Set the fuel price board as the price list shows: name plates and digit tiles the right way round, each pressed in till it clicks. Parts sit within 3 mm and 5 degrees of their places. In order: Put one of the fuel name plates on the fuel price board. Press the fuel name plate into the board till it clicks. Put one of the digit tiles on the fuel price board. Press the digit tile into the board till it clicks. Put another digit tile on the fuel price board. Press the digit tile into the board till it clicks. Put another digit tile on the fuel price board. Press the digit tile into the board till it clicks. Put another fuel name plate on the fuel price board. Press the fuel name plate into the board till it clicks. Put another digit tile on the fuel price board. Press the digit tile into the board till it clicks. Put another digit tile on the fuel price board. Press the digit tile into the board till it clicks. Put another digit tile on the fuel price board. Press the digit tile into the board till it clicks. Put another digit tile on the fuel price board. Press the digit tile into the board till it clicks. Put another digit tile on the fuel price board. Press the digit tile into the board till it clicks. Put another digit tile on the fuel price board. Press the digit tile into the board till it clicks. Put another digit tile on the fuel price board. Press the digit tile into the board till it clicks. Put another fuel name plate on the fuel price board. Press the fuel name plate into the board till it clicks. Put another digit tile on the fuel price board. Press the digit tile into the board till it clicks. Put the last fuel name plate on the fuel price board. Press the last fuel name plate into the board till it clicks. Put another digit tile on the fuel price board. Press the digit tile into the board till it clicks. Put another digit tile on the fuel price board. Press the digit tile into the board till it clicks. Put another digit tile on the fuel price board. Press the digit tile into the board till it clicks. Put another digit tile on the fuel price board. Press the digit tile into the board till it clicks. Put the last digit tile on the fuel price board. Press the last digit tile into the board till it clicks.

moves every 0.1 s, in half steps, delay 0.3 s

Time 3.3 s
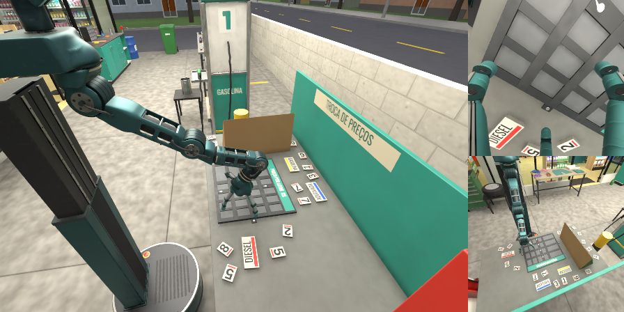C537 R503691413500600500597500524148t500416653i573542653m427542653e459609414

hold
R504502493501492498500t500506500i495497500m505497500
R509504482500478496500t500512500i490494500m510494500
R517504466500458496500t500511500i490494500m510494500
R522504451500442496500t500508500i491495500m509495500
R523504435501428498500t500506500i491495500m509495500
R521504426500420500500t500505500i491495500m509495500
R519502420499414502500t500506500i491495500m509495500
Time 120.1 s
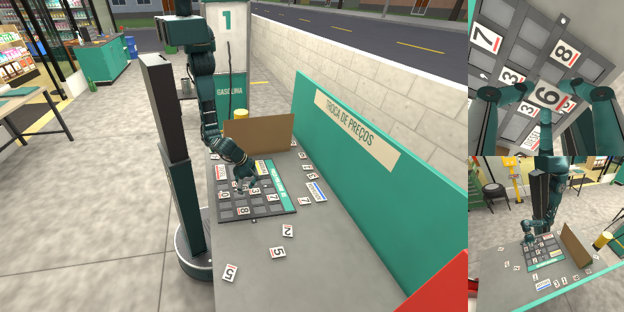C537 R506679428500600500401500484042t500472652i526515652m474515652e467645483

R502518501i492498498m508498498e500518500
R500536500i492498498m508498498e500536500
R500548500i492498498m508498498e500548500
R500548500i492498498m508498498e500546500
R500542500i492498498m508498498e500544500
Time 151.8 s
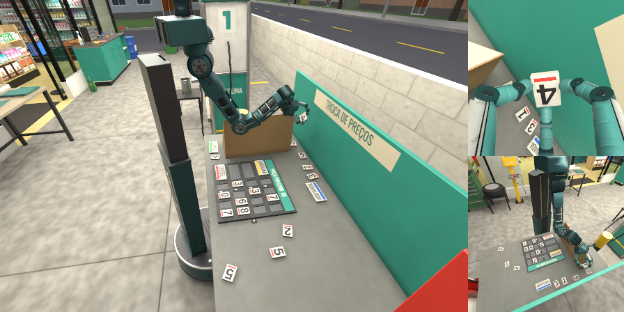C537 R590642519575564518552460425044t500469652i526515652m475515652e502636497

R428578426433452491500i493493497
R423572427432448497500i493493497
R420568427433444505500i493494497
R416564426436444513500i494494497m505497498
R413556430437444523500i494494497
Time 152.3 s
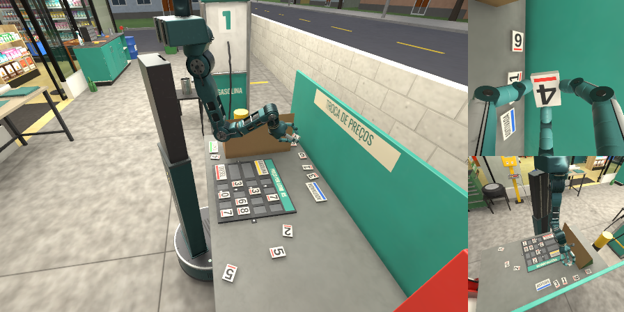C537 R575662498581557515558423474044t500469652i526515652m475515652e480644494

R409550432440442530500i494494498
R409546434443442540500i493493498
R407546433448446549500i493493498
R408546436456454555500i493493497
R408550438465460559500i493493497
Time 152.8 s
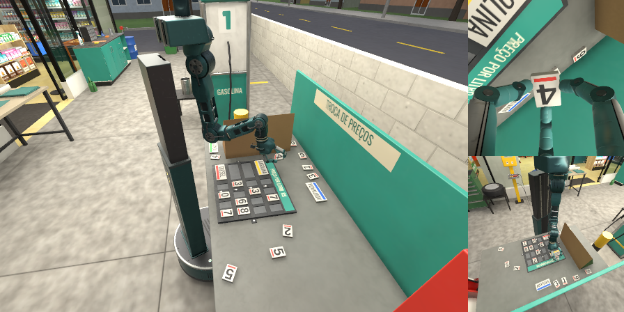C537 R552678480564575517562437547044t500469652i526515652m474515652e467646496

R419550447476470554500i493493497
R432546458483478546500i494493497
R453536473488486533500i494493497
R470524483493492523500i494493497
R485512490497496512500i494493497
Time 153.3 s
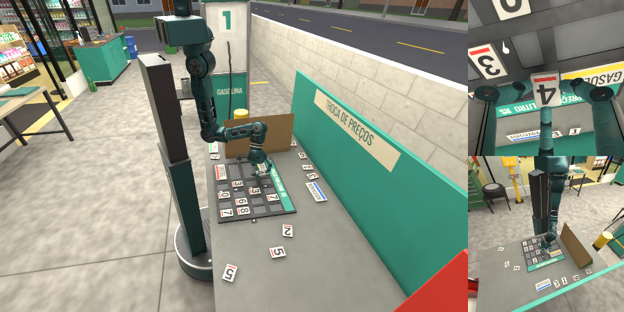C537 R527691464518598505552486584044t500469652i526515652m474515652e465646496

Ri494493498
Ri494493498
Ri494493498
R500502502i493493497
R500510502500502500500i493493497
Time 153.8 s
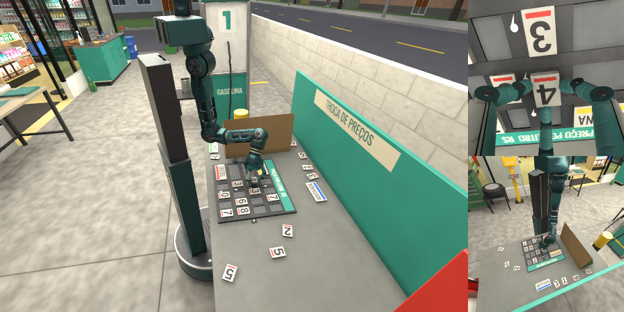C537 R519696459500600500547500588044t500469652i526515652m474515652e466646496

R500516502i493493497
R500516500i494493497
R500512500t500504499i495495498m504498499
Rt500501500i498498500m501499500
R500502500t500499500i501500500m499500500
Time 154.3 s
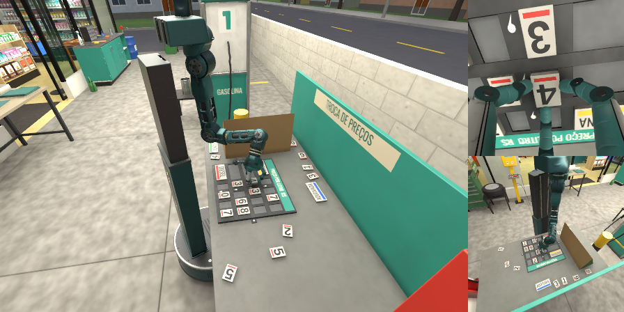C537 R519698460500600500548500588044t500469652i526515652m474515652e465646496

Rt500499500i501501500m499501500
Rt500498500i501501500m498501500
Rt500498500i502501500m498501500
hold
Rm498501500
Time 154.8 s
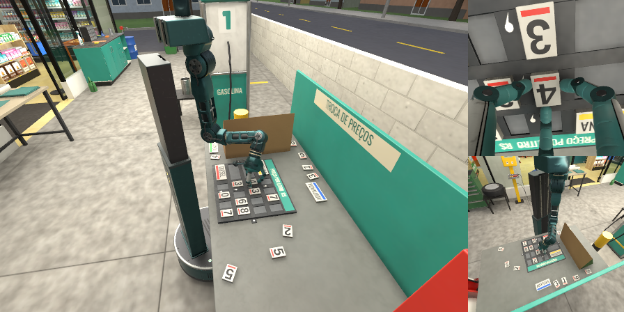C537 R519700460500600500548500588047t500468652i528516653m473515652e465646496

R500498500
R500486500
R500476500t500503500i497498500m502499500
R498480502t500508500i492496500m507496500
Rt500512500i489494500m510494500
